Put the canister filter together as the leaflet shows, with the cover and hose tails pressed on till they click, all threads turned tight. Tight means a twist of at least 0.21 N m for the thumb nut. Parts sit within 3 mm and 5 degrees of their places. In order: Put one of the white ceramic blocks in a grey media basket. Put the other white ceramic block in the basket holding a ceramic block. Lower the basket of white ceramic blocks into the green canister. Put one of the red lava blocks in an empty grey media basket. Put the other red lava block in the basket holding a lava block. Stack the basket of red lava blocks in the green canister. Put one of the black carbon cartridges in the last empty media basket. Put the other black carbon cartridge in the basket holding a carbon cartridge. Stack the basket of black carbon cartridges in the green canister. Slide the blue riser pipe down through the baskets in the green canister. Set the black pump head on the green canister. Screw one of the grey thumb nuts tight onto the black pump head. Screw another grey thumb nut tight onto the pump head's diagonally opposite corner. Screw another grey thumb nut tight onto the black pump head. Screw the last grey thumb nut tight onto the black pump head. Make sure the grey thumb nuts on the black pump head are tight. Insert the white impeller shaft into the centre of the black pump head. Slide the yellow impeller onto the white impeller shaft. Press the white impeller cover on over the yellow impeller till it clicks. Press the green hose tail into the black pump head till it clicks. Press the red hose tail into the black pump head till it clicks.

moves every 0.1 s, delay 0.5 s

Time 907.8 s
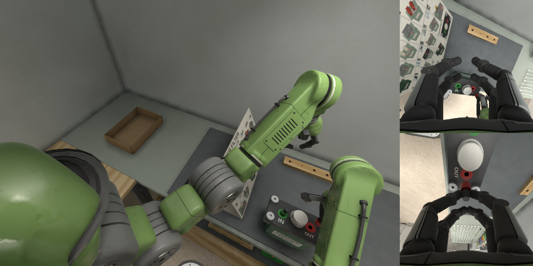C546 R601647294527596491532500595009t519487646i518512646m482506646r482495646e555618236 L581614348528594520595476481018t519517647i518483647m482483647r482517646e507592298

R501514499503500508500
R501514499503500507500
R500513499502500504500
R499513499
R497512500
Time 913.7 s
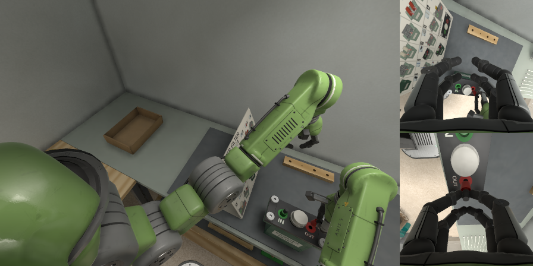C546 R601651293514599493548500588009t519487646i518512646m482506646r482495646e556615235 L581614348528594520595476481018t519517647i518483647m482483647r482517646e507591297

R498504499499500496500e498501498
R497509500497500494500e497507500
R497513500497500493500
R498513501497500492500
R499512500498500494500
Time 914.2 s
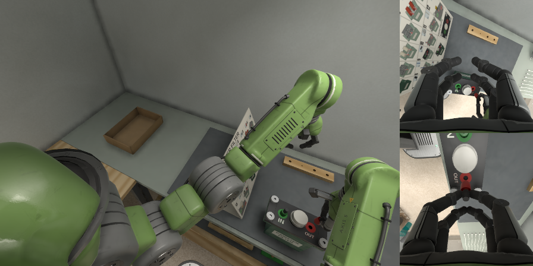C546 R601647293514599493548500588009t519487646i518512646m482506646r482495646e556612235 L581614348528594520595476481018t519517647i518483647m482483647r482517646e507591298

R499512500499500497500
R499512499
R498511499
R499509499
R499506500
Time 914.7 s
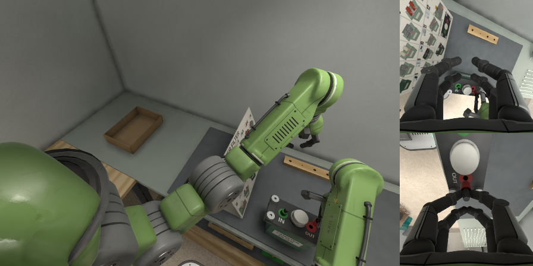C546 R601652294524596488548499588009t519487646i518512646m482506646r482495646e554616235 L581613348528594520595476481018t519517647i518483647m482483647r482517646e507591298

R499505500
R499505499
R499503499
R499501499500500499500
hold
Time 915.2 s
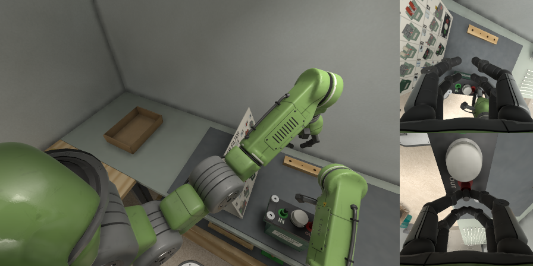C546 R601658294527596487548498588009t519487646i518512646m482506646r482495646e554620234 L581613348528594520595476481018t519517647i518483647m482483647r482517646e507591298

hold
R499504500t500520490i500472485m500473484r500527483
R499508500t500534477i500454464m500456462r500544461
R499511500t500543464i500445444m500448441r500552440
R499515499t500542465i500445443
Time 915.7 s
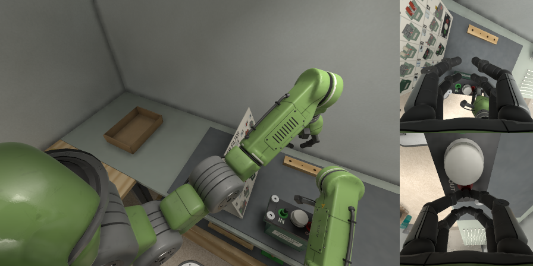C546 R601660294527595487548498588009t519488646i518513646m482506646r482495646e554622234 L581613348528594520595476481018t519517647i518483647m482483647r482517646e507591298

R498519499t501541467
R498522499t501540468m500449443e499505497
hold
R499522498
hold
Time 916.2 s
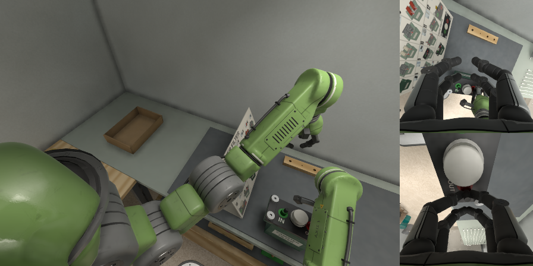C546 R602661295528595488548497588006t518490644i518512646m482505645r482496645e554623235 L581613349528594520595476481018t519517647i518483647m482483647r482517646e508591298

hold
R498515499
R498508499
R499502499
R498496499
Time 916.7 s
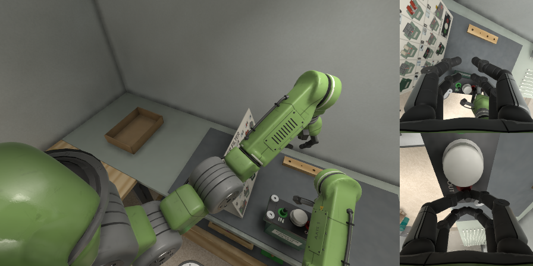C546 R602662296528596490548495588006t518490643i518512645m482505644r482496645e555624235 L582614349528594520595475481018t519517647i518483647m482483647r482517646e508592300

R497495498
hold
hold
R498499499
Rt499539471i500447448m500450447r500550445
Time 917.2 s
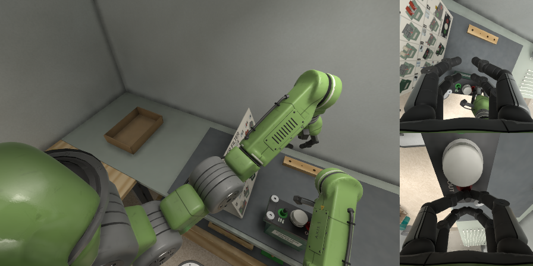C546 R601662294527596489548497588006t518490643i518512645m482505644r482496645e554623234 L581614349528594520595476481018t519517647i518483647m482483647r482517646e507591298

R498501499t499535476i500450457m500453456r500547454
Rt500533480i500453463m500456462r500544460
R498501499t500525487i500461474m500465474r500535473
Rt501507498i500483492m500489493r500510493
Rt500494503i500501500m500509501r500490501
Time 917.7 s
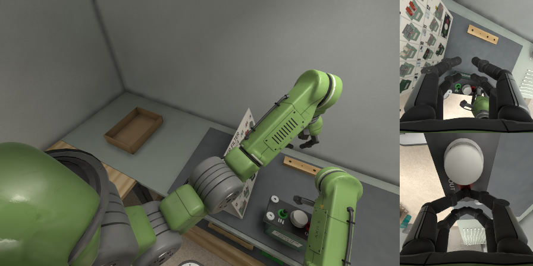C546 R601661294528595487548498588006t519490643i518512645m482505644r482496645e553622233 L581614348528594520595476481018t519517647i518483647m482483647r482517646e507591298

Rt501493503i500504501m500511502r500488502
Rt500494502r500490502
Rt500496501i500504501
hold
Rt500498500i500503500m500503500r500497500
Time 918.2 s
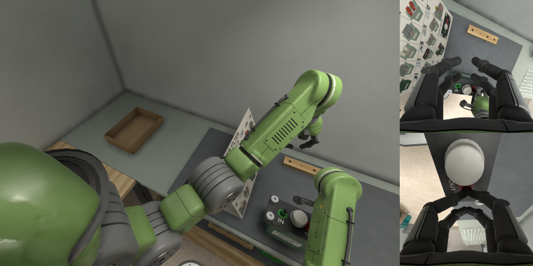C546 R601661294528595487548498588007t518490644i518513646m482505645r482496645e553622233 L581614348528594520595476481018t519517647i518483647m482483647r482517646e507591298

Rt500497500i500503500m500504500r500495500
Rm500504500r500496500
hold
hold
hold
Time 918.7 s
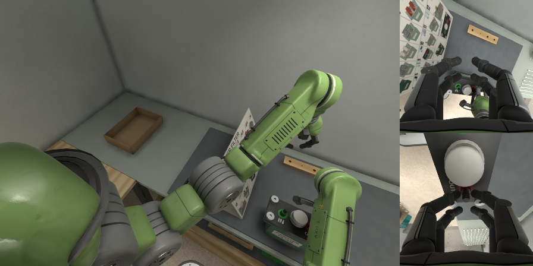C546 R601662294527595487548498588019t518482647i518517647m482516647r482484647e553622233 L581614348528594520595476481018t519517647i518483647m482483647r482517646e507591298

hold
R498500499t500504500i500496500m500497500r500503500
Rt500506500i500494500m500495500r500505500
Rt500506500m500495500r500505500
R499499499t500506500i500494500m500495500r500505500
Rt500501499i500499499m500495500r500505500
Rm500495500r500505500
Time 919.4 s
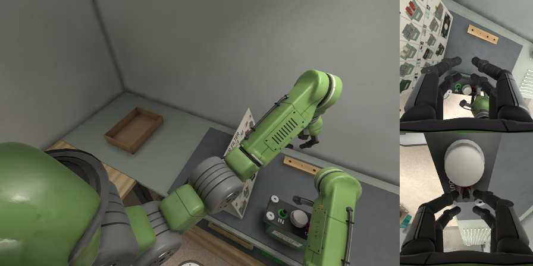C546 R601661294527595487548498588025t518479647i518520647m482520647r482480647e553622233 L581614348528594520595476481018t519517647i518483647m482483647r482517646e507591298

Rm500495500r500506500
Rm500494500r500506500
Rm500494500r500506500
Rm500497500r500503500
Rt500504498i500494498m500495497r500505497
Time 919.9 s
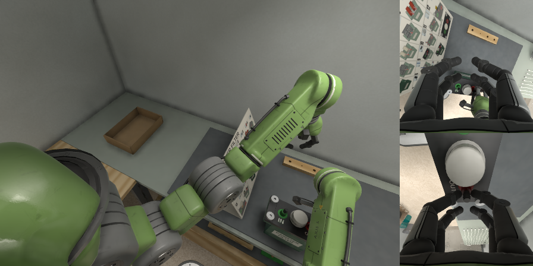C546 R601661293527595487548498588016t518485648i518516648m482514647r482486647e553622233 L581614348528594520595476481018t519517647i518483647m482483647r482517646e507591298

hold
Rt500505499i500493498m500495497r500505497
Ri500495499
Rr500505498
Ri500495498
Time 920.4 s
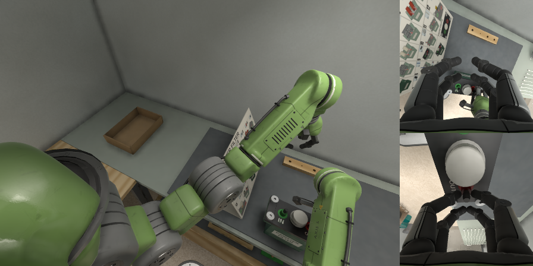C546 R601662293527595487548498588014t518485646i518515646m482507646r482494647e553622233 L581614348528594520595476481018t519517647i518483647m482483647r482517646e507591298

Ri500494498m500494498r500506498
Rt500504498i500492497m500493497r500507497
R499502499
R499505499t500505498m500492497r500508497
R499508499
R499511499
R499512498
R499512498
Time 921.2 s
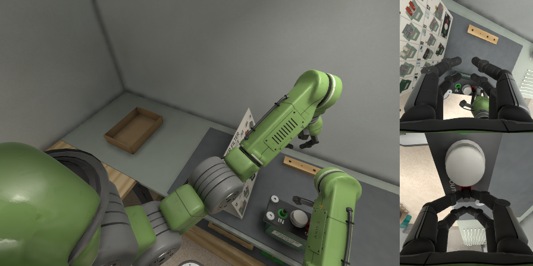C546 R601661293527595487548498588011t518487646i518514646m482506646r482494646e553622233 L581614348528594520595476481018t519517647i518483647m482483647r482517646e507591298

hold
hold
hold
R499514499
R499516499
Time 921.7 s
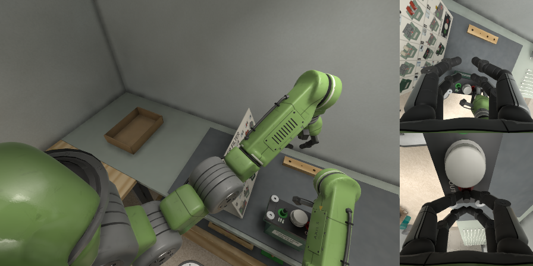C546 R601663294528595488548497588010t518487645i518514645m482506646r482494646e554623234 L581614349528594520595476481018t519517647i518483647m482483647r482517646e508591299

R498519498
R498521498
hold
hold
R499520499
hold
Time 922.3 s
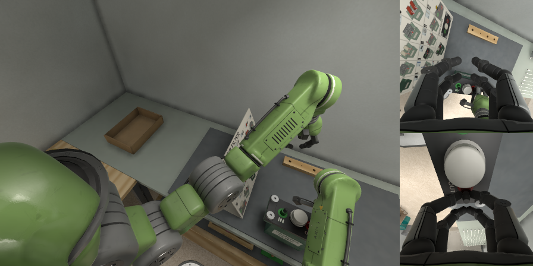C546 R602663295527596489548496588011t517486645i518513644m482506646r482494646e555624235 L581614349528594520595476481018t519517647i518483647m482483647r482517646e508592299

R499519499
R499513499
R499507499
R498499499
R499491499t501509498i500487497m500491496r500510496
R498491499t501511497i500486496m500489495r500511495
Rt500512496i500485494m500488494r500512494
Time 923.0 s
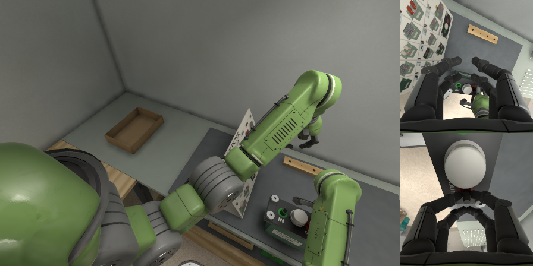C546 R602663295527596490548496588013t517485645i518514644m482506646r482494646e555624235 L581614349528594520595476481018t519517647i518483647m482483647r482517646e508592299

Rt500512495r500512494
Ri500487494m500487494r500513494
Ri500485493m500486493r500514493
R499497499t500509496i500484493m500485493r500515493
R498495499t500511496i500483492m500484492r500516492
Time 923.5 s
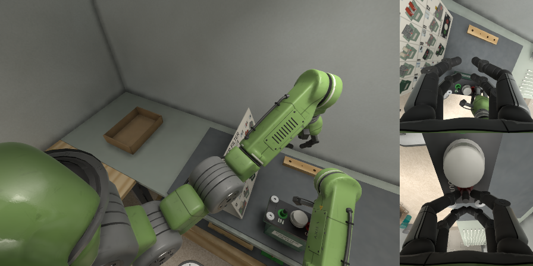C546 R601662293527595487548498588014t518484648i518513646m482506646r482495646e553622233 L581614348528594519595476481018t519517647i518483647m482483647r482517646e507591297

Rt500511495i501481491m500482491r500517491
Rt500512495i501480490m500481490r500519490
Rt500513494i501479489m500480489r500520489
Ri501478489m500479489r500521489
Rt500510496i501482492m500483492r500517492
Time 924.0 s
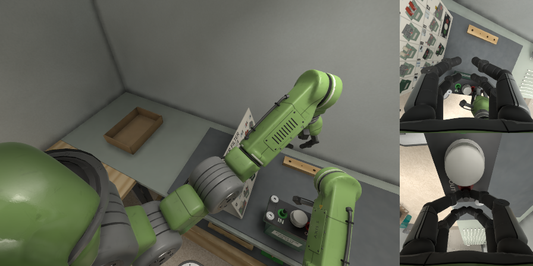C546 R601661293527595487548498588009t518487646i518512646m482506646r482495646e553622233 L581614348528594520595476481018t519517647i518483647m482483647r482517646e507591298

R498498499t500503499i500494498m500494498r500506498
Rt500499500i500501500m500501500r500499500
R498492499t500499500i500501500r500499500
R499484499t500498499i500502499m500502499r500498499
R499478499t500497499i500502499m500502499r500498499
R499473500t500498500i500502500m500502500
R498466499503501498500t500493501i500508501m500511501r500488501
R498460499508502494500t500489501i500513501m500516501r500483501
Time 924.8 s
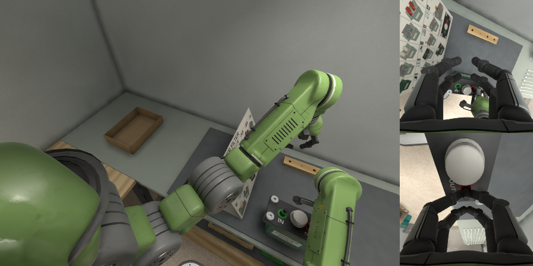C546 R601661293528595487548498588010t518487647i518513646m482507647r482494647e553622233 L581614348528594520595476481018t519517647i518483647m482483647r482517646e507591297

R498455498516501489500t500491500i500510500 L498499499
R497453497521500485500t500496500i500505500m500509500r500491500
R497460496518499487500
R498472497513499490500r500498500
R499486499
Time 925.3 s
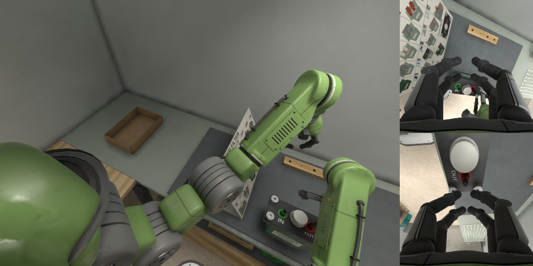C546 R601648293529595489549495587018t518483646i518517646m482511646r482490646e554615234 L581614348528594520595476481018t519517647i518483647m482483647r482517646e507591297

R499496500502500498500
hold
R499500500
hold
hold
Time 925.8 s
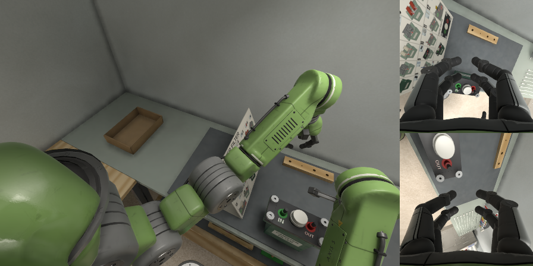C546 R601626293548586517543460580035t518474647i518526646m482525647r482475647e550620226 L581614349528594520595476481018t519517647i518483647m482483647r482517646e507591298

hold
hold
hold
hold
hold
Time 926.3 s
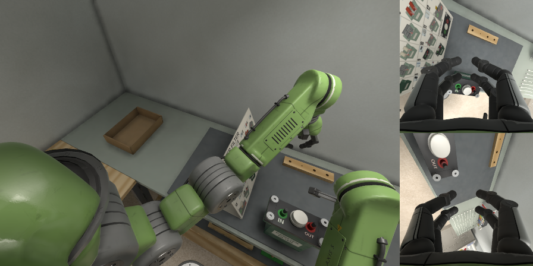C546 R601625293550585519543457580035t518474647i518526646m482526647r482475647e549620225 L581614348528594520595476481018t519517647i518483647m482483647r482517646e507591298

hold
hold
hold
hold
hold
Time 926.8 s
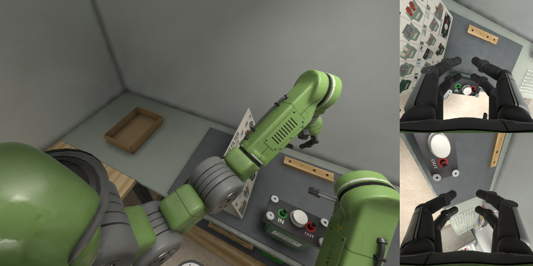C546 R601625293549585519543457580035t518474647i518526646m482526647r482475647e549620225 L581614348528594520595476481018t519517647i518483647m482483647r482517646e507591298

hold
hold
hold
hold
hold
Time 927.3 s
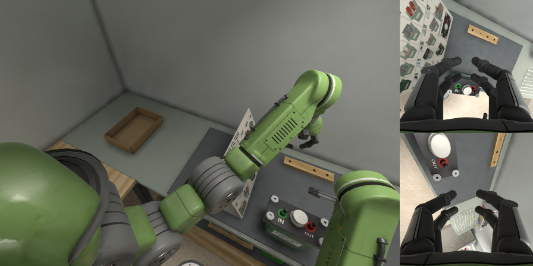C546 R601625293550585519543457580035t518474647i518526646m482526647r482475647e549620225 L581614348528594520595476481018t519517647i518483647m482483647r482517646e507591298

done
